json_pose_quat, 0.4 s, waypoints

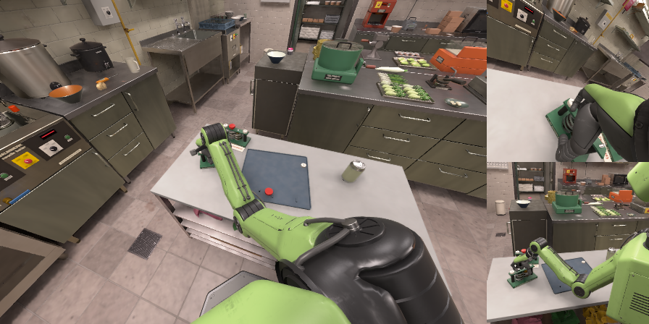R 634 -128 101, 1 -2 -100, 99 11 0, 31, tips 16 15 111, 16 77 109, 6 44 74, -10 40 66. Head -28 49. Camera 118 -37 633, 58 -31 -75, -48 -88 0
{"arm": {"position": [0.634, -0.128, 0.101], "rotation": [0.009, 0.666, 0.746, -0.006], "gripper": 0.031, "thumb": [0.016, 0.015, 0.111], "index": [0.016, 0.077, 0.109], "middle": [0.006, 0.044, 0.074], "ring": [-0.010, 0.040, 0.066]}, "head": [-0.495, 0.847]}

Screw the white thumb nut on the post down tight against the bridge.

{"arm": {"position": [0.658, -0.128, 0.099], "rotation": [0.072, 0.578, 0.812, -0.050], "gripper": 0.017, "thumb": [0.017, 0.025, 0.106], "index": [0.018, 0.068, 0.107], "ring": [-0.010, 0.040, 0.065]}}
